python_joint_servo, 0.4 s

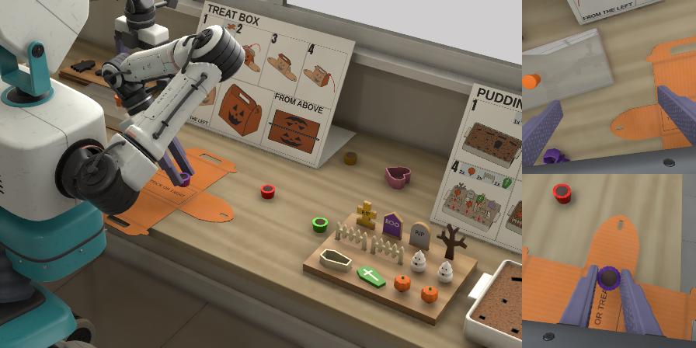R joints 125 9 -111 117 -66 98 -4, 325 -140 58, 10 -56 -82, -99 -16 0, 30. L joints 111 24 -85 92 -70 103 -109, 433 81 145, 0 0 -100, 0 -100 0, 128. Torso joints 221. Base. Camera -741 -1285 1111, 63 54 -56, 65 -76 0
right.servo_j([2.173, 0.153, -1.930, 2.040, -1.146, 1.715, -0.062])
right.gripper.move(0.030)
left.servo_j([1.935, 0.422, -1.478, 1.608, -1.222, 1.792, -1.899])
left.gripper.move(0.128)
torso.move(0.221)
base.move(0.000, 0.000, 0.000)

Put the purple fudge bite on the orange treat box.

right.servo_j([2.110, 0.112, -1.970, 2.052, -1.196, 1.658, -0.002])
right.gripper.move(0.027)
left.servo_j([1.935, 0.423, -1.478, 1.609, -1.222, 1.792, -1.899])
